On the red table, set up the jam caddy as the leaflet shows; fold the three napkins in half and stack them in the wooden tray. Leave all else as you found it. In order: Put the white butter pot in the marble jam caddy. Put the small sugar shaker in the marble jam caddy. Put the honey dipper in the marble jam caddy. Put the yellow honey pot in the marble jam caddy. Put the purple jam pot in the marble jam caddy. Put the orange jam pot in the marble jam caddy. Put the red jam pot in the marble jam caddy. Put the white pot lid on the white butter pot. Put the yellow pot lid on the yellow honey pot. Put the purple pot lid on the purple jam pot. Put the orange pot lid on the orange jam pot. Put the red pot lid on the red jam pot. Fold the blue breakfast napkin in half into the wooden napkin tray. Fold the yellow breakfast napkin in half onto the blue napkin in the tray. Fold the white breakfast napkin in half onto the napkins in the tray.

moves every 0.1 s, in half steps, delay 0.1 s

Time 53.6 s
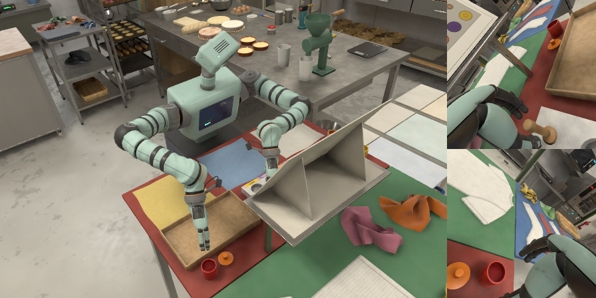C538 R471710407500600500511500401065t513501605i518579605m504579605e408660476 L529720469500600500490500599036t512485605i520437605m506436606e569689553

L519460534498494499500
L535470555500492500500t500503500i500497500m500497500
L548484572501488498500t500502500i500498500m500499500
L557492577503486499500t500505500i500496500m500496500
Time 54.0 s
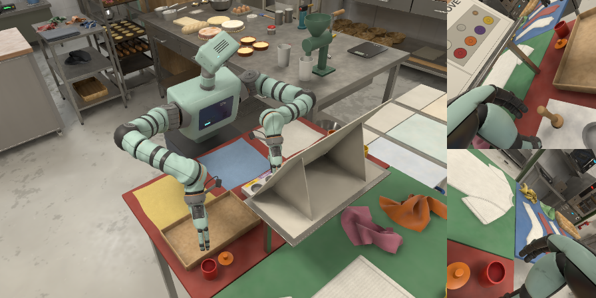C538 R471710407500600500511500401065t513501605i518579605m504579605e408660476 L536715480501600499483501599041t512487605i520434605m506434606e578685562

L563494571502488501500t500502500i500499500m500499500
L568496562502488501500t500504500i500496500m500496500
L574498557503488499500t500502500i500498500m500498500
L578498552503488499500t500504500i500496500m500496500
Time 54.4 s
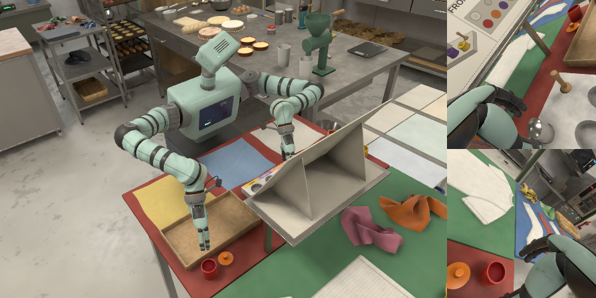C538 R471710407500600500511500401065t513501605i518579605m504579605e408660476 L551714494501600499474501597047t512490605i520431605m506431606e588683577

L579500551502488501500i500498500m500498500
L579500551500488500500t500503500i500497500m500497500
L579500551500488500500t501503500i500497500m500497500
L579500551503488499500i500497500
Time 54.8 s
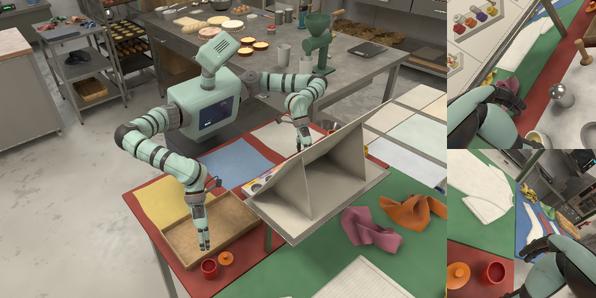C538 R471710408500600500511500401065t513501605i518579605m504579605e408660476 L569715505500600499465501594054t512494605i520428605m506427606e595684593

L578498550503488499500t500503500i500497500m500497500
L576500549500488500500
L576500549500488500500t500503500i500497500m500497500
L577500547501488498500
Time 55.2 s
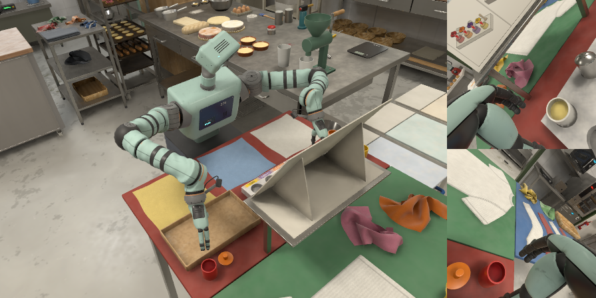C538 R471710408500600500511500401065t513501605i518579605m504579605e408660476 L586715515500600500457500590060t513496605i520424605m506424606e597683608

L581502544501488498500t500503500i500498500m500498500
L583504541500488500500
L583506537500490500500
L582506534500492500500
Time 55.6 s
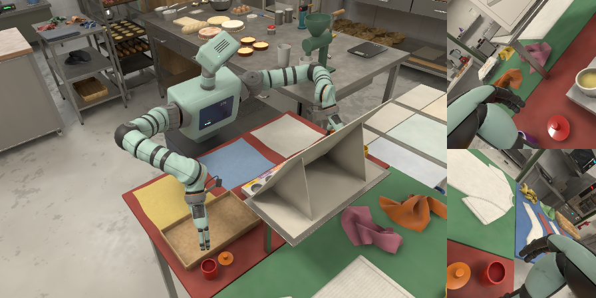C538 R471710408500600500511500401065t513501605i518579605m504579605e408660476 L605717524500600500449500586065t513499605i520423605m506423606e597682618

L584508530500492500500
L586512527499492497500
L585514524499492497500
L582518522500492500500
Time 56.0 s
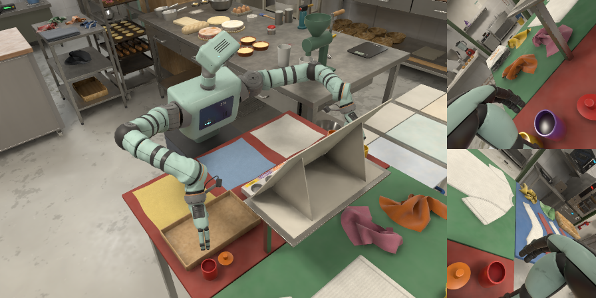C538 R472710408500600500511500401065t513501605i518579605m504579605e408660476 L625720530500600500444500583065t513500605i520423605m506423606e597684622

L574526520501492498500
L548542514
L519552507
L503548502498498499500
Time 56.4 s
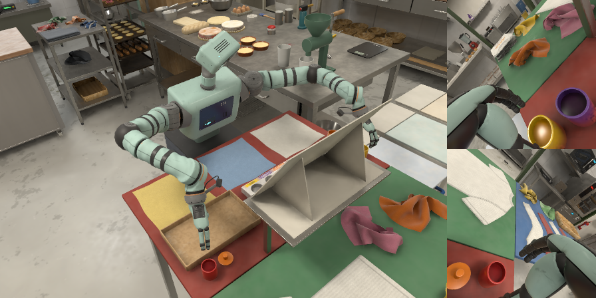C538 R472710408500600500511500401065t513501605i518579605m504579605e408660476 L636729533500600500442500581065t513500605i520423605m506423606e597688621

L499536502
L496524502
L497516501
L497508501
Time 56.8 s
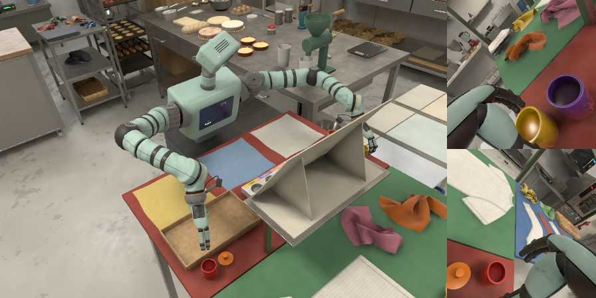C538 R472710408500600500511500401065t513501605i518579605m504579605e408660476 L636736533500600499441501581065t513500605i520423605m506423606e597691622

hold
hold
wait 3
L496496500
hold
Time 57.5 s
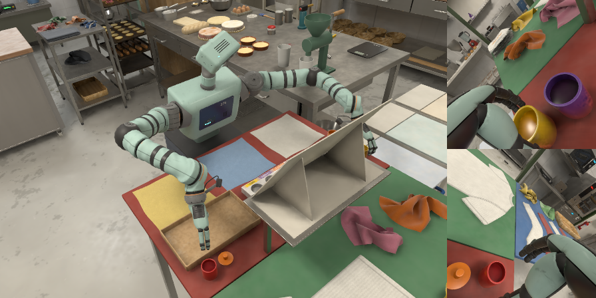C538 R472710408500600500511500401065t513501605i518579605m504579605e408660476 L636736532500600499441501581065t513500605i520423605m506423606e597691622

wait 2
Lt500497500i500505500m500505500
hold
Lm500505500
Lt500498500i500505500m500505500
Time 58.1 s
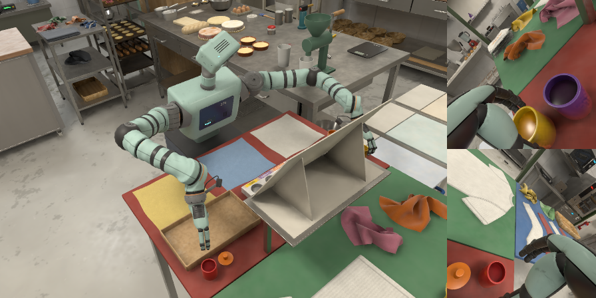C538 R472710408500600500511500401065t513501605i518579605m504579605e408660476 L636736532500600499441501581058t513497605i520427605m506427606e597691622

Lt500498500i500505500m500505500
Li500505500m500505500
Lt500498500i500505500m500506500
Lt500498500i500505500m500503500
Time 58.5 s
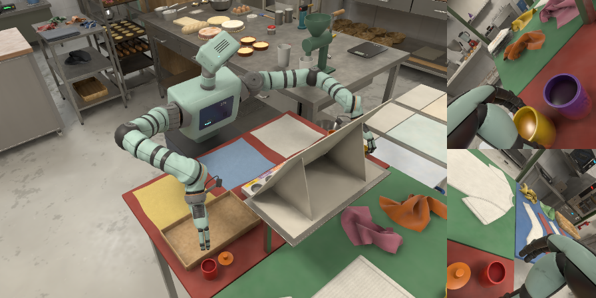C538 R472710408500600500511500401065t513501605i518579605m504579605e408660476 L636736532500600499441501581051t513495605i520432605m506432606e597691622

Lt500498500i500499500m500500499
L499496502t500498500i500498500
Lt500497500
Lt500499500i500502500m500502500
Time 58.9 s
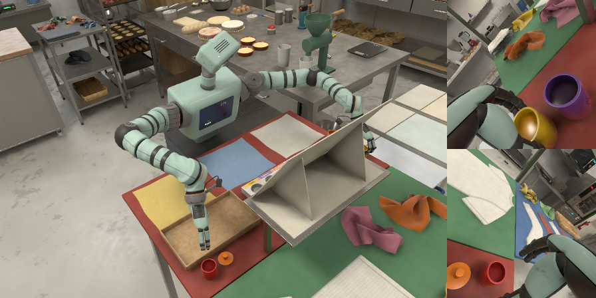C538 R472710408500600500511500401065t513501605i518579605m504579605e408660476 L636736532500600499441501581049t513494605i520433605m506433605e597691622

Lt500492499i499506499m499505499
Lt501485499i499509499m499508499
Lt501483498i499509498m500508498
Lt501482498i499510499m500510498
hold
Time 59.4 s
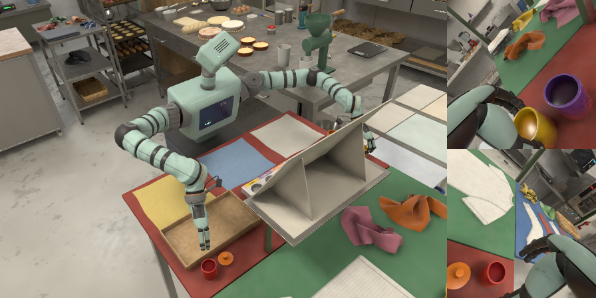C538 R472710408500600500511500401065t513501605i518579605m504579605e408660476 L636736532500600499441501581044t513492605i520436605m505436605e597691622

hold
L497482501
L497464501
L497446501
L492436502
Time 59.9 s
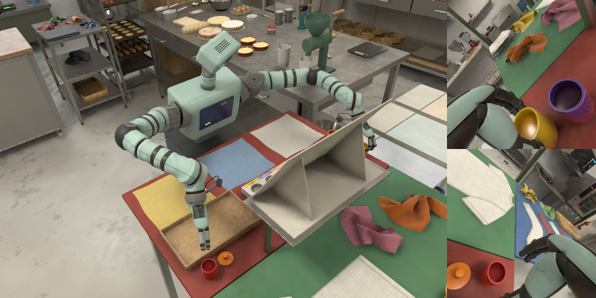C538 R472710408500600500511500401065t513501605i518579605m504579605e408660476 L636730532500600499441501581044t513492605i520436605m505436605e597689622

L470442504500504500500
L443456502500508500500
L425472502502508501500
L416488502502508501500
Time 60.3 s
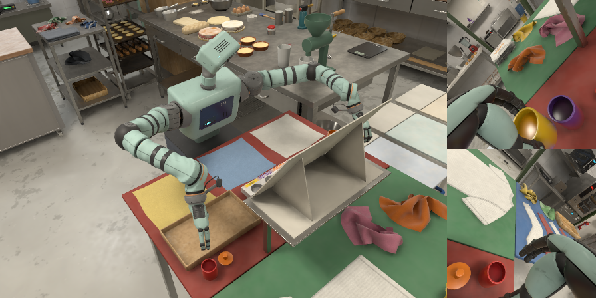C538 R472710408500600500511500401065t513501605i518579605m504579605e408660476 L625721532501600500445500583044t513492605i520436605m505436605e596684625

L413496503500508500500
L411498502499510502500t500481497
L411496502501510503500
L412496500502510501500
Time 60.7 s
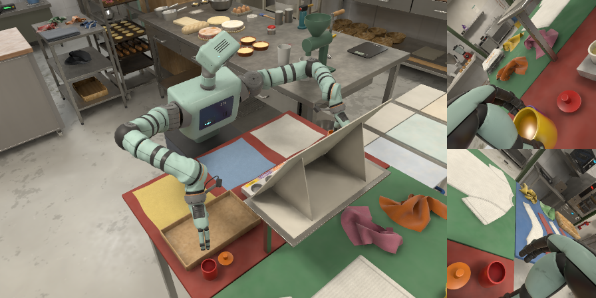C538 R472710408500600500511500401065t513501605i518579605m504579605e408660476 L606721533501600500450500587043t513492605i520436606m505436605e596682628

L413496494502510501500
L412498488501510503500
L413498482499510502500
L416498477499512502500
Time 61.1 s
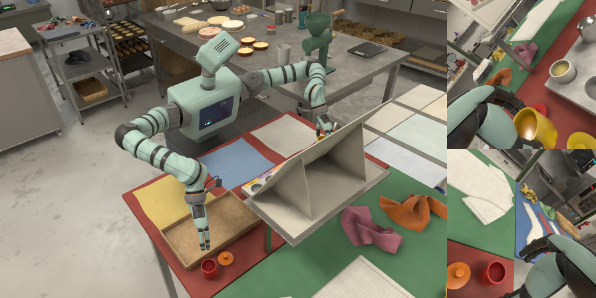C538 R472710408500600500511500401065t513501605i518579605m504579605e409660476 L587721530501600500457500590043t512492604i520436606m505436605e596682623

L418498471500512500500
L421498465500512500500
L425498461501512503500
L426498460501512503500
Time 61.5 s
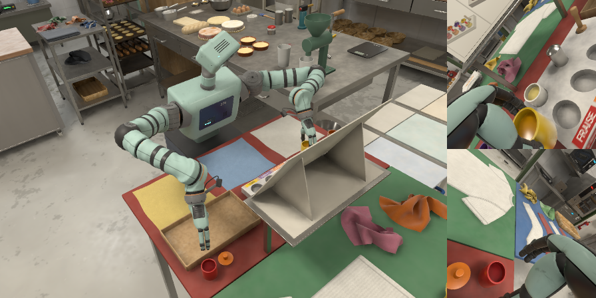C538 R472710408500600500511500401065t513501605i518579605m504579605e409660476 L570721522500600500465500594043t512492604i520436606m505436605e597685609

L424498460500512500500
L424498460500512500500
L425500459499512502500
L427500458497512501500
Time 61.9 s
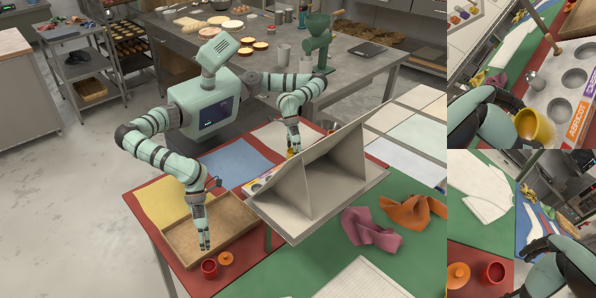C538 R471710408500600500511500401065t513501605i518579605m504579605e408660476 L553722513500600501474499597043t512492604i520436606m505436605e595687592

L428498456498510499500
L430498453500510500500
L432498449499510502500
L435500448499508502500
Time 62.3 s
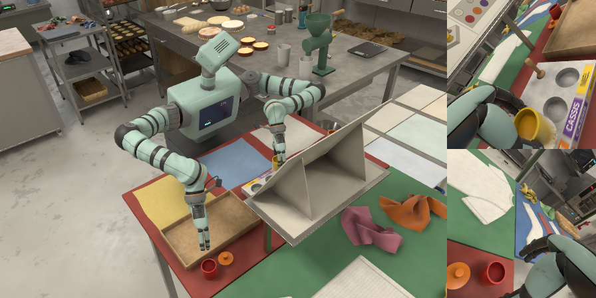C538 R471710407500600500511500401065t513501605i518579605m504579605e408660476 L537722501500600501482499598043t512492604i520436606m505436605e587688575

L436500447497508501500
L439500446497508501500
L446500453499506502500
L458500462497506501500
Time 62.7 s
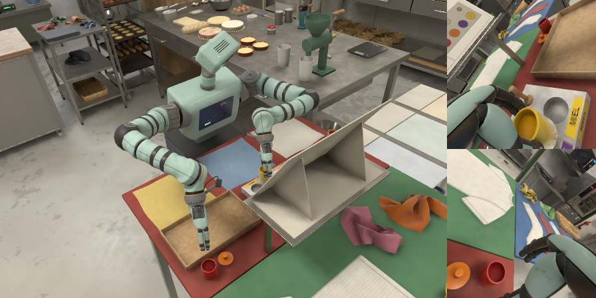C538 R471711407500600500511500401065t513501605i518579605m504579605e408660476 L523723489500600501487499599043t512492604i520436606m505436605e577689561

L468502472
L479504481497504501500
L490508490
L497510498
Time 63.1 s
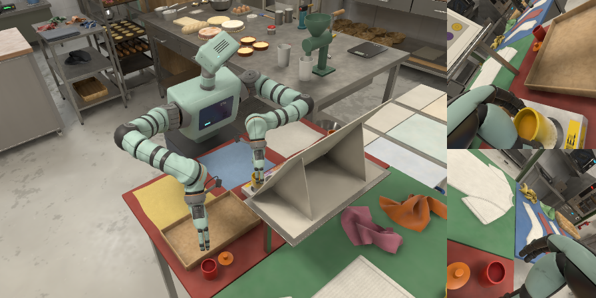C538 R471710407500600500511500401065t513501605i518579605m504579605e408660476 L518725484500600500490500600043t512492604i520436606m505436605e572690556

L501506503500500500500
hold
hold
hold
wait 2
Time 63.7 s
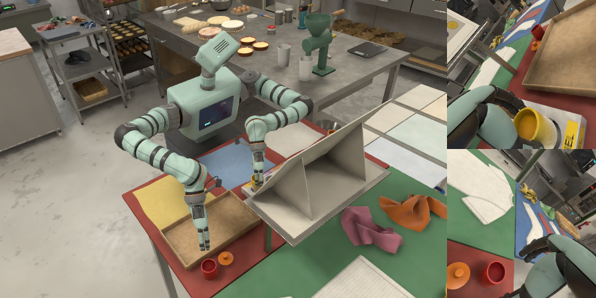C538 R471710407500600500511500401065t513501605i518579605m504579605e408660476 L518727484500600500490500600043t512492604i520436606m505436605e572691556

L502496504
hold
hold
L500496504
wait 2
L501500503
L499506502497498501500
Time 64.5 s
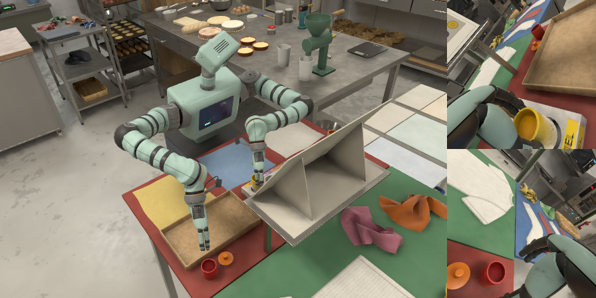C538 R471710407500600500511500401065t513501605i518579605m504579605e408660476 L518727484500600500490500600043t512492604i520436606m505436605e572692556

L499508502
L500508504500500500500
L500506504
L499506502
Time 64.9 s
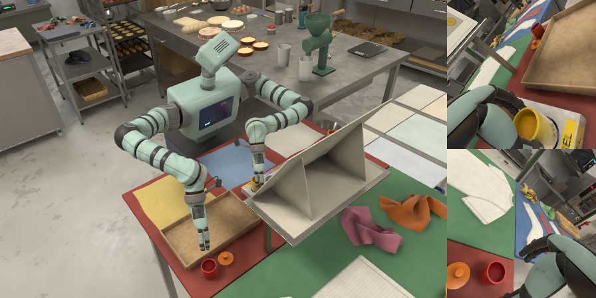C538 R471710407500600500511500401065t513501605i518579605m504579605e408660476 L518729484500600500489500599043t512492604i520436606m505436605e572693556

L499506502
L501506503
L500508504
L500508504
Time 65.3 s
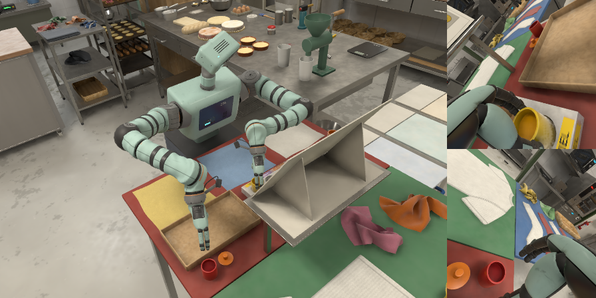C538 R471710407500600500511500401065t513501605i518579605m504579605e408660476 L518732484500600500489500599043t512492604i520436606m505436605e572695556

L501506503
L501506503
hold
hold
